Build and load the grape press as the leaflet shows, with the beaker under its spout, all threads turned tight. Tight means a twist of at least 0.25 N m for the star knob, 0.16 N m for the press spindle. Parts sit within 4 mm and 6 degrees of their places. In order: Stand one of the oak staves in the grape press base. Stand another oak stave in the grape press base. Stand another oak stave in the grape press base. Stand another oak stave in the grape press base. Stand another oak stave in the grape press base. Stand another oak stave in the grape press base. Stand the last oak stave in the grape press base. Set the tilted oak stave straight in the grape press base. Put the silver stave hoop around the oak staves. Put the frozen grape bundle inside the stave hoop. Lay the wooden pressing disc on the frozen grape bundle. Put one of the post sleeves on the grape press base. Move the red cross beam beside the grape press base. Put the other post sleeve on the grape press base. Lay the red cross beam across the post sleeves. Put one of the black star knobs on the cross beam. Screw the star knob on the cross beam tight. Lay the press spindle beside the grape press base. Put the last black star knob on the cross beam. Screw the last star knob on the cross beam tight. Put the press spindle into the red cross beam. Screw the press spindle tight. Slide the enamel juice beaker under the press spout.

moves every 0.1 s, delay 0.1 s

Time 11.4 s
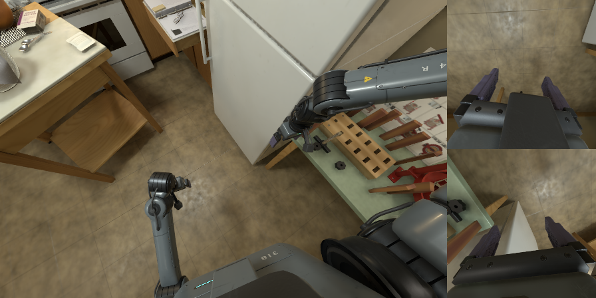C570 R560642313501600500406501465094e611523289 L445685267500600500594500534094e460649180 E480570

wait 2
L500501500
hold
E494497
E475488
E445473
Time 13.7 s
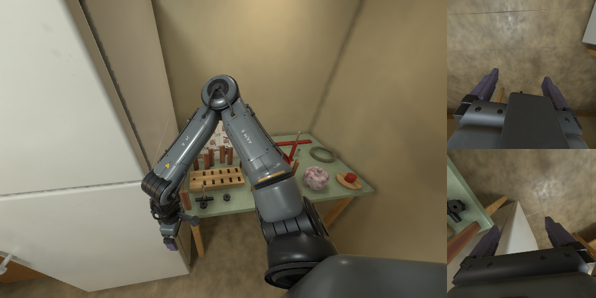C537 R455652316499600501493501400094e498533352 L448696192500600500508500600094e533660169 E415537

R510489527499498512460e561522532
R508490522500498510460e554527526
R504491519500498510462e548518515
R502491520500498511500e544499503
R502489524500498512500e542482493
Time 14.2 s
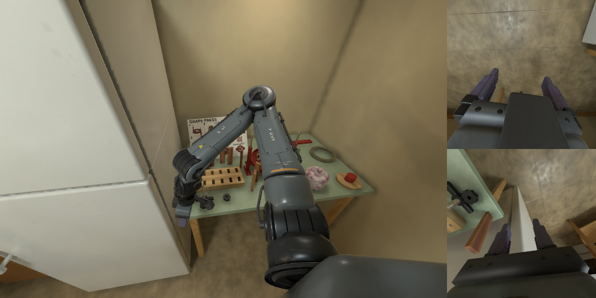C537 R459646329477597499497498400040e527543365 L448696191500600500508500600094e533660170 E415537

R502486528500498513500
R497485530500498515500
R492484532500498516500
R486483534501498516500
R480483533501498517500
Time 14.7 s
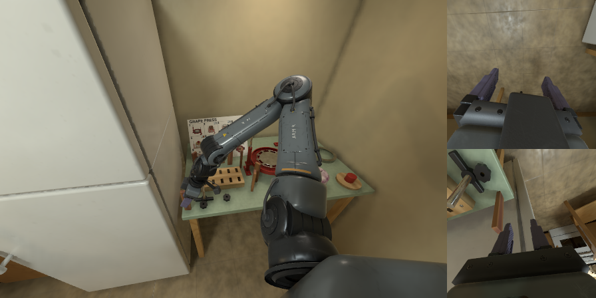C537 R457638345452588497502498400037e549535360 L448696192500600500508500600094e533660170 E415537

R479487530501498516500
R482494526501498513500
R488504516500499508500
R494511507500500504500
R498509502
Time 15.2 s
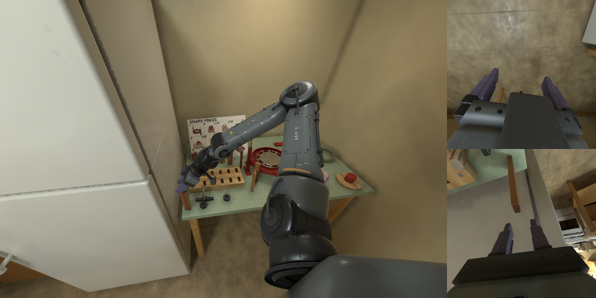C537 R448636358434575496505500400037e556539360 L448696192500600500508500600094e533660169 E415537

hold
hold
hold
hold
R501511501500501500500
R501521501500503500500
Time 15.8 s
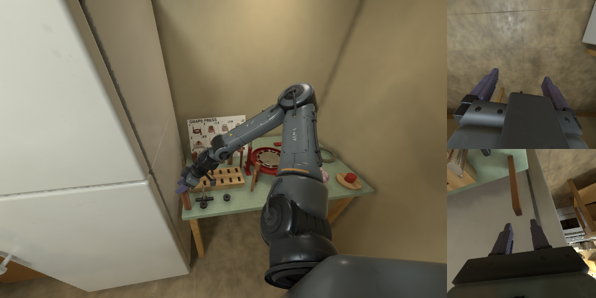C537 R447637358433574497505500400037e555540361 L448696192500600500508500600094e533660169 E415537

R501524501500503500500
R501522501500503500500
R500517501500503500500
R500512501500502500500
hold
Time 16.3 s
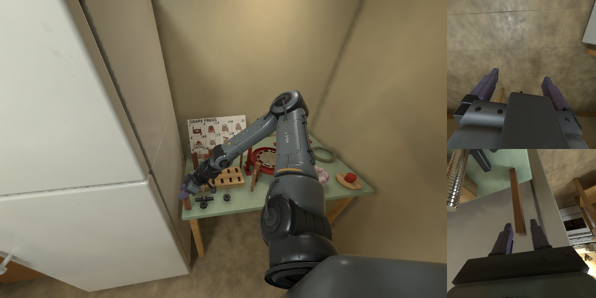C537 R448649359433574500499500400037e551546365 L448696192500600500508500600094e533660169 E415537

hold
R500500500
R500500500500500500462
hold
hold
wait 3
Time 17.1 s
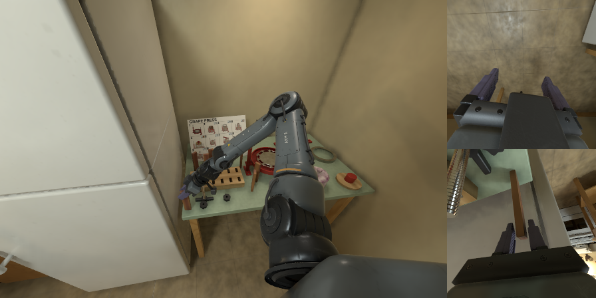C537 R448650359433574500499500400022e551547365 L448696192500600500508500600094e533660169 E415537

hold
hold
R503492500
R509477499
R522473498
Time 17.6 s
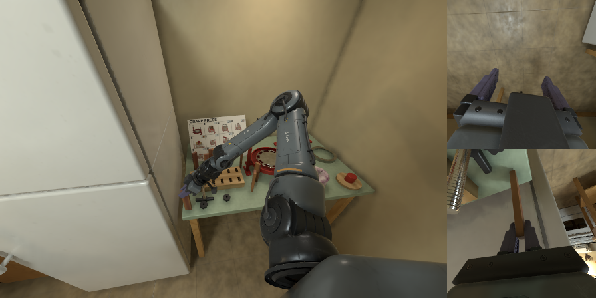C537 R449647359433574501499500400017e551546364 L448696192500600500508500600094e533660169 E415537

R539481497500499500500
R550489495500498500500
R553492494500498500500
R552492495500498500500
R552492495
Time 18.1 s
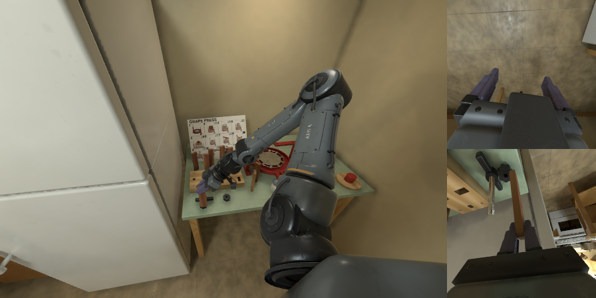C537 R472638356433575500501500400017e566530351 L448696192500600500508500600094e533660169 E415537

R542493496500499500500
R524496498
R511499500500499500500
R507499500e494493496
R508499500e466477499
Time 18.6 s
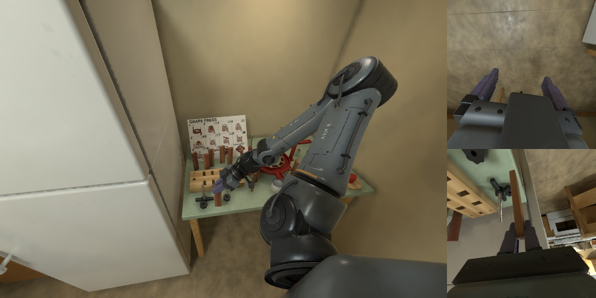C537 R488636355433574498503500400017e575522338 L448696192500600500508500600094e533660169 E415537

R509500500e437469504
R508499500e427474506
R507498500e445487505
R508498500e468495503
R508499500e480498502
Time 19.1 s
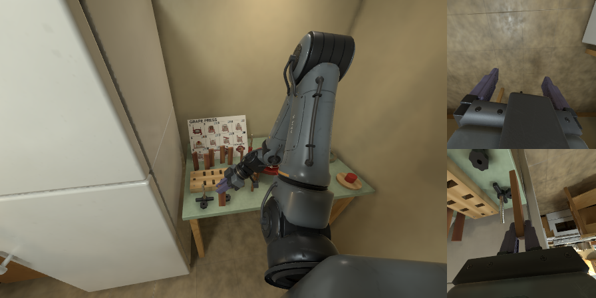C537 R493635355433575498503500400017e548510339 L448696192500600500508500600094e533660169 E415537

R508499500500499500500e485499502
R508499499e489500501
R508499499e491500501
R517497501e493500500
R534494503500499500500e492501501
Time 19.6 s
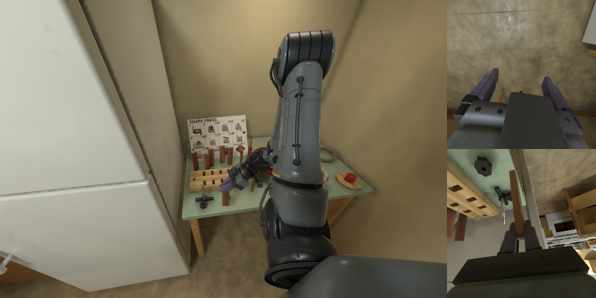C537 R498634355433574498504500400017e539509340 L448696192500600500508500600094e533660169 E415537

R548492507500498500500e486506508
R552491511e483514516
R551491515500498501500e492517519
R548491520500498501500e510514515
R546491525499498500500e527508507
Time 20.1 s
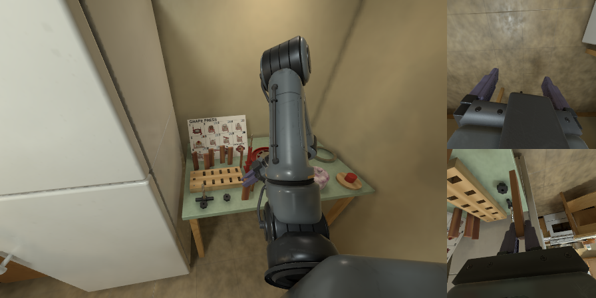C537 R523629360433574496507500400017e534513345 L448695192500600500508500600094e533660170 E415537

R544491529500498500500e534506503
R541491533500498500500
R538492536500498500500
R535492539e543510496
R533492541500499500500e546511493
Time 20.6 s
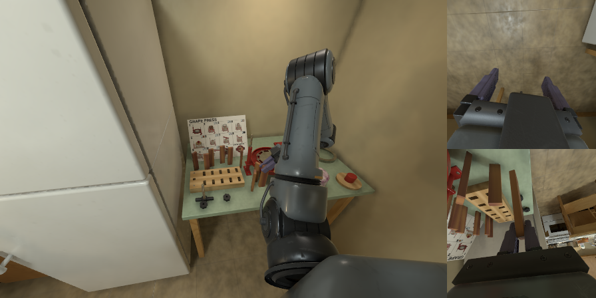C537 R546624378433574493511500401017e550519348 L448696192500600500508500600094e533660170 E415537

R531492542e544518496
R530492543501499499500e546523494
R530492544501498500500e548531493
R531491544e547541496
R529493542500499500500e541548498
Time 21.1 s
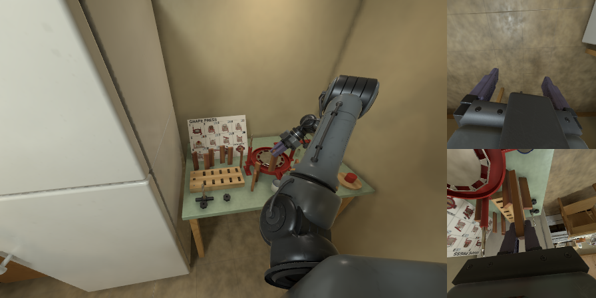C537 R563620402433574491514500401017e577530344 L448696192500600500508500600094e533660170 E415537

R525496538e531551501
R518502529501499500500
R508510514
R501512503
R499507500
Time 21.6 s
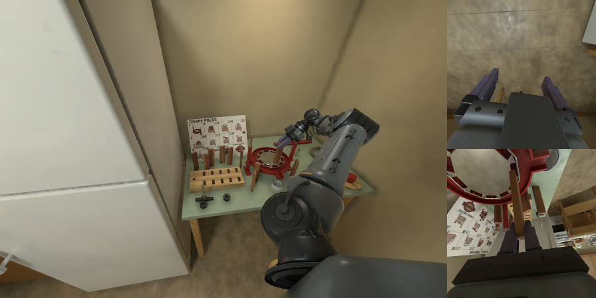C537 R573622416433574490515500401017e591554346 L448696192500600500508500600094e533660169 E415537

hold
hold
hold
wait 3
R499506499500502499500
R499512499499504499500
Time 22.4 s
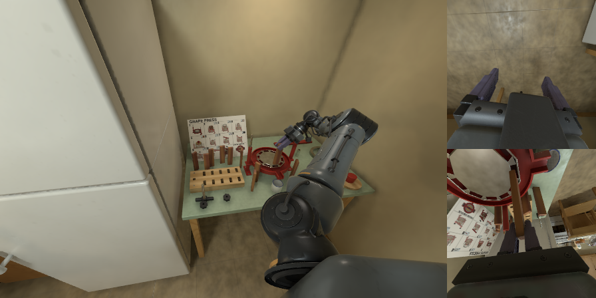C537 R573622416434574490515500401017e591553346 L448696192500600500508500600094e533660169 E415537

R499513499
R499513499500501500500
R500513499
R500513500
R500508500
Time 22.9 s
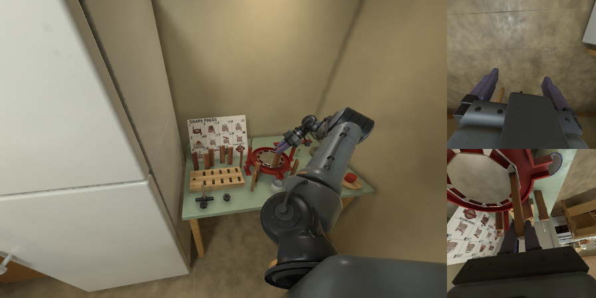C537 R573629415434575492511499401017e589553347 L448696192500600500508500600094e533660169 E415537

hold
hold
hold
R500501500500500500521
hold
hold
